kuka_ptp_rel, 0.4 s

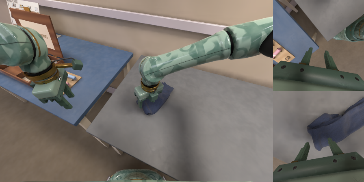R joints 114 16 -119 106 116 -73 78, 443 -49 53, 0 0 -100, 46 -89 0, 62. L joints 121 62 -106 132 131 -103 24, 385 247 163, 0 0 -100, -98 -22 0, 40. Torso joints 259. Base. Head 0 52. Camera 176 0 486, 62 0 -79, 0 -100 0

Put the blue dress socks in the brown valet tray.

R: PTP_REL {A1 2.00, A2 10.38, A3 0.45, A4 -2.20, A5 4.76, A6 -4.76, A7 -11.49}
R: GRIP(89.2)
L: PTP_REL {A1 -0.03, A2 0.12, A3 0.00, A4 -0.02, A5 -0.02, A6 -0.01, A7 -0.13}
